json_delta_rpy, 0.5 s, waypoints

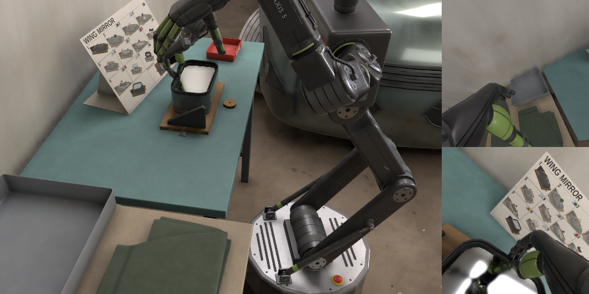R 502 -250 929, -11 0 -99, 95 -28 -11, 0, tips 15 41 124, 24 52 125, 6 53 125, -10 43 56, -22 42 51. L 460 381 1352, 0 0 -100, -100 0 0, 96, tips 15 12 123, 21 -106 124, 4 -106 125, -13 -107 122, -28 -104 102. Base. Camera 480 1217 1791, -7 -77 -63, -100 9 1

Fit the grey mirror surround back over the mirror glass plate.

{"right": {"position": {"x": -4.0, "y": 1.5, "z": -1.7}, "rotation": {"roll": -0.3, "pitch": -1.5, "yaw": 0.0}, "thumb": {"thumb_x": 7.1, "thumb_y": 43.8, "thumb_z": -29.9}, "index": {"index_x": -6.2, "index_y": -22.4, "index_z": -12.6}, "middle": {"middle_x": -1.8, "middle_y": -21.1, "middle_z": -13.4}, "ring": {"ring_x": -0.2, "ring_y": -0.2, "ring_z": -0.1}, "little": {"little_x": 0.4, "little_y": 0.0, "little_z": -0.1}}, "left": {"position": {"x": -0.4, "y": 0.2, "z": 0.2}, "rotation": {"roll": 0.0, "pitch": -0.1, "yaw": 0.0}}, "base": {"forward": -0.1, "left": 0.0, "turn_left": 0.0}}
